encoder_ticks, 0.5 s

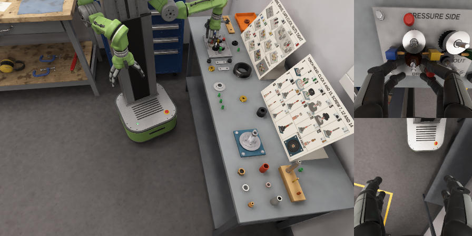R joints -8 -68 96 83 121 147 39, 330 -162 965, 0 0 -100, 0 100 0, 126, tips 18 -74 147, 18 74 147, -18 74 147, -18 -74 147. L joints 82 -50 78 69 43 -124 121, 117 467 839, -2 -6 -100, 94 -35 1, 33, tips 19 24 146, 18 -24 147, -18 -24 147, -18 24 147. Torso joints 745. Base. Camera 1103 -309 1761, -48 27 -83, 45 89 2
1957,1279,3141,2996,3428,3715,2493,126,18,-74,147,18,74,147,-18,74,147,-18,-74,147,2978,1477,2935,2828,2537,634,3428,33,19,24,146,18,-24,147,-18,-24,147,-18,24,147,745,0,0,2048

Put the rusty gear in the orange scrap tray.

1955,1279,3143,2995,3426,3716,2493,126,18,-74,147,18,74,147,-18,74,147,-18,-74,147,2976,1480,2931,2824,2532,636,3430,8,19,17,146,18,-18,146,-18,-14,146,-18,15,146,745,0,0,2048
